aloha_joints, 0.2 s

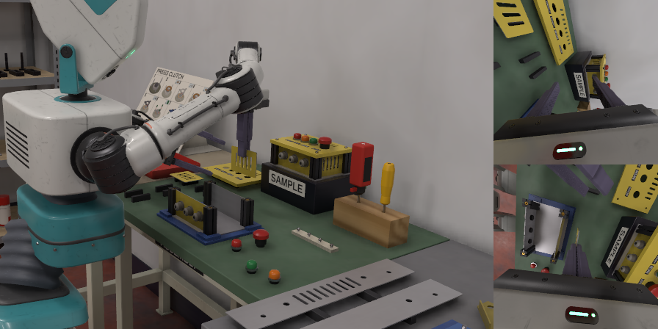R joints 114 4 -97 60 -66 97 -43, 513 -5 174, 0 0 -100, 99 16 0, 1. L joints 89 57 -97 142 17 -71 0, 509 138 125, 89 -22 -40, 40 -4 92, 84. Torso joints 286. Base. Camera -399 -1337 598, 55 79 -27, 83 -56 3
[1.551, 1.001, -1.694, 2.481, 0.290, -1.238, -0.006, 0.65, 1.996, 0.067, -1.701, 1.049, -1.148, 1.697, -0.750, 0.01, 0.286, 0.000, 0.000, 0.000]

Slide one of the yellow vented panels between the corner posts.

[1.627, 1.068, -1.665, 2.432, 0.575, -1.180, -0.127, 0.65, 1.985, 0.103, -1.684, 1.086, -1.163, 1.709, -0.901, 0.00, 0.286, 0.000, 0.000, 0.000]
